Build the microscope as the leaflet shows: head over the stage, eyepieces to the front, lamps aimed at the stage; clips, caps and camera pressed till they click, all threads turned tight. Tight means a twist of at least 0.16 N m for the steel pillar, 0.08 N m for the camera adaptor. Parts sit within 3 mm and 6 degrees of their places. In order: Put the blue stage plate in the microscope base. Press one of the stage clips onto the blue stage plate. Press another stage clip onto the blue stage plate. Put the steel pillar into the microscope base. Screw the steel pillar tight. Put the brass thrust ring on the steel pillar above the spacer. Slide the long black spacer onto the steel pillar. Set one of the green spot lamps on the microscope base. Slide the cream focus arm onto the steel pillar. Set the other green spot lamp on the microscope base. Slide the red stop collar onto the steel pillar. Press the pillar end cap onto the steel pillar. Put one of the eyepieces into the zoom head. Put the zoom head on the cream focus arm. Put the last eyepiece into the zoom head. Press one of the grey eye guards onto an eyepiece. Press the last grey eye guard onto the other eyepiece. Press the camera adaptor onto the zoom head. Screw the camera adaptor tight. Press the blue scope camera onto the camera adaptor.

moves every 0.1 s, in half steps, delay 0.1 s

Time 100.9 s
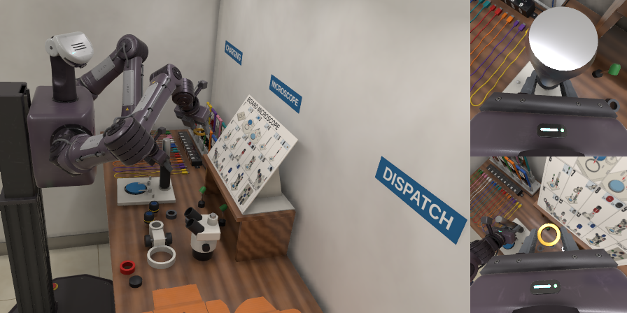C527 R490640577527579555590500456047e451604470 L457705621540579547575501434043e419588626

hold
hold
hold
L499500502500500500500
hold
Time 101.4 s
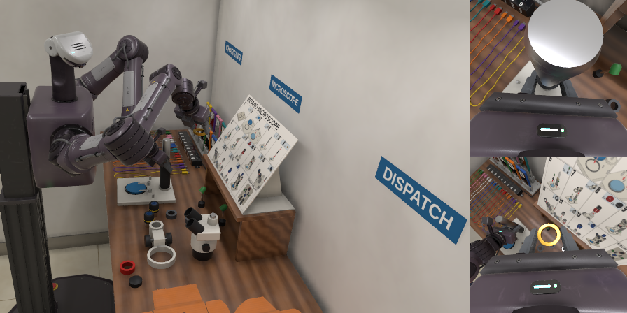C527 R490640577527579555590500456047e451604470 L457706621541578547575501434043e420588625

hold
hold
L497498501
hold
hold
hold
L497498501500500500517
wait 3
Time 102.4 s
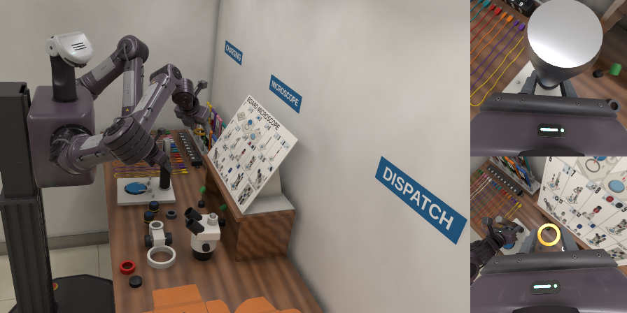C527 R490640577527579555590500456047e451604469 L457705621540578547575501434047e420588625

hold
hold
L499476502
L498448503499500502500
L497422505
